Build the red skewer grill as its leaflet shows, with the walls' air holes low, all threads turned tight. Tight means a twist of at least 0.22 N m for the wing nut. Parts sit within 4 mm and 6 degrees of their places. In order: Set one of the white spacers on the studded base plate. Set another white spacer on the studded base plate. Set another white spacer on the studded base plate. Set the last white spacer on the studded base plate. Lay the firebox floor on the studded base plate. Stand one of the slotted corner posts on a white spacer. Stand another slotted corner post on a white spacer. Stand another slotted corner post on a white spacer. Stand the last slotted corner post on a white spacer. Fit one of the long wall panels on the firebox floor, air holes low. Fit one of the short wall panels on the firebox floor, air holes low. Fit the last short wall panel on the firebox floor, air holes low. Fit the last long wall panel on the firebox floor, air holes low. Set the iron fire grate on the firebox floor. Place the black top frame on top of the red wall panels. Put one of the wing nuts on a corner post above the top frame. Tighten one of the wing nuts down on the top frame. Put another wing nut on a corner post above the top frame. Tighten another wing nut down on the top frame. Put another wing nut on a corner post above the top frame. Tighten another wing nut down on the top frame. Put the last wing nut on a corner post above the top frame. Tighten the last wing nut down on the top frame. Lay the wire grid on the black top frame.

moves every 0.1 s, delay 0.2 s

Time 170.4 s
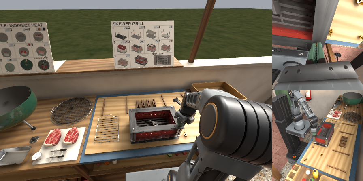C540 R564641341500600501593500536003e541543274

hold
R500499499500502500517
hold
hold
hold
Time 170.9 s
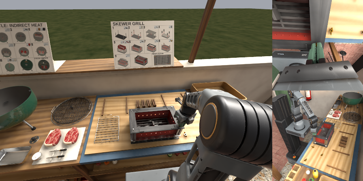C540 R564641341500600501594499533003e541543274

hold
hold
hold
hold
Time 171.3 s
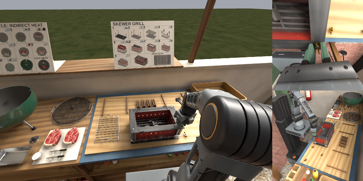C540 R564640341500600501595500531020e541543274

R504490506500497500500
R510481514500492500520
R522488528500483500500
R532501541500475500500
R536515547500472500500
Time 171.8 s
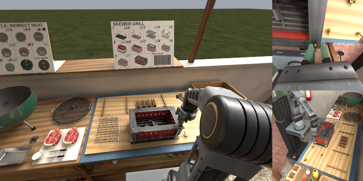C539 R569635348500600502590499544020e543544278

R535523546500472500500
R534531544500473499500
R533537541500475499500
R528543535501478500500
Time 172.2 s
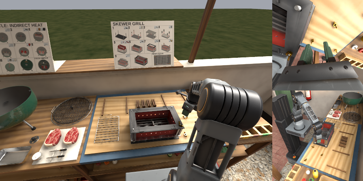C540 R584644367500600501565500576040e554553299

R522547529501482500500
R514544519501489499500
R507535509501494499500
R502519503
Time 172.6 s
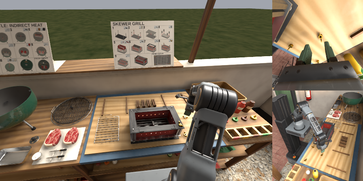C540 R594663379500600500544500590040e562568314

hold
R499501500
hold
R500502500
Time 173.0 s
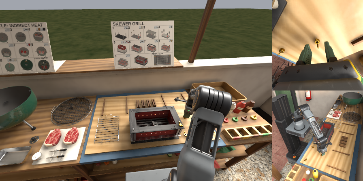C540 R594668380500600501542499591040e564570316

R500508499
R499516499500499501500
R499521499
R500520500
